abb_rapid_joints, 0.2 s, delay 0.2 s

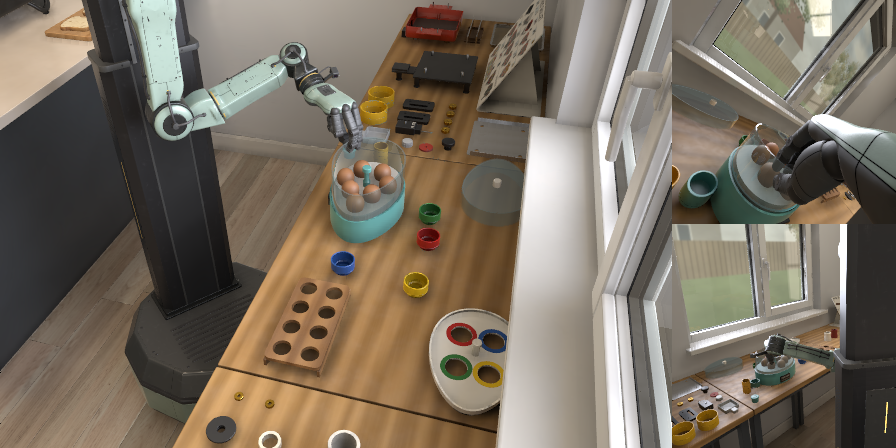R joints -83 -9 118 -63 -91 69, 332 328 138, 46 0 -89, 89 3 46, 2, tips 19 45 148, 31 65 150, 8 67 149, -14 51 68. Torso joints 728. Base. Camera 1420 -423 957, -65 42 -63, 55 83 -1
MoveAbsJ [-82.9,-9.4,117.7,-63.1,-90.7,69.0], vmax, fine, tool0;
g_MoveTo 2.0;
Set_thumb [19.2,44.9,148.0];
Set_index [30.5,65.5,149.9];
Set_middle [8.0,66.6,149.3];
Set_ring [-13.6,50.6,67.7];
Set_torso [727.8];
Set_base [0.0,0.0,0.0];

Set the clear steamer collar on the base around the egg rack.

MoveAbsJ [-84.3,-10.0,115.7,-65.1,-90.0,72.1], vmax, fine, tool0;
g_MoveTo 0.0;
Set_thumb [19.7,47.4,147.0];
Set_index [30.0,64.5,149.5];
Set_middle [7.9,65.7,148.9];
Set_ring [-13.6,51.6,67.7];
Set_base [0.2,0.0,0.0];
